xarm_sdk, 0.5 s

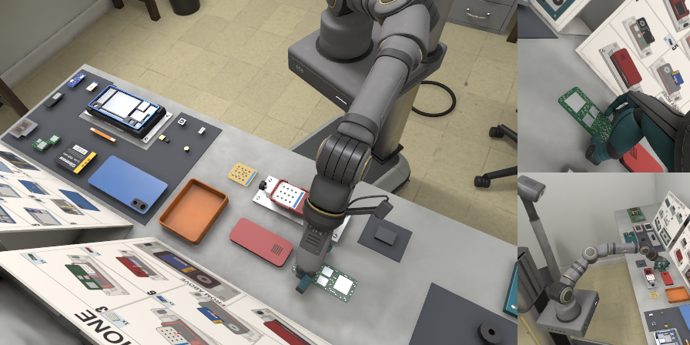R 543 406 -1, 0 0 -100, 94 34 0, 24, tips 14 14 91, 14 63 92, 5 37 56. Base. Camera 696 548 626, -28 -48 -83, -79 61 -9
arm.set_servo_cartesian([542.7, 405.8, -1.2, -179.9, -0.2, 109.8])
arm.set_gripper_position(250)
arm.move_thumb(13.6, 13.8, 91.2)
arm.move_index(13.8, 62.8, 91.6)
arm.move_middle(5.4, 37.3, 56.0)
base.move(0.0, 0.0, 0.0)

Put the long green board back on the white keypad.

arm.set_servo_cartesian([542.7, 405.5, 6.4, -179.9, -0.2, 109.8])
arm.set_gripper_position(90)
arm.move_thumb(14.7, 30.0, 86.3)
arm.move_index(16.7, 46.9, 85.7)
arm.move_middle(5.4, 37.3, 53.8)
base.move(0.1, 0.1, 0.0)
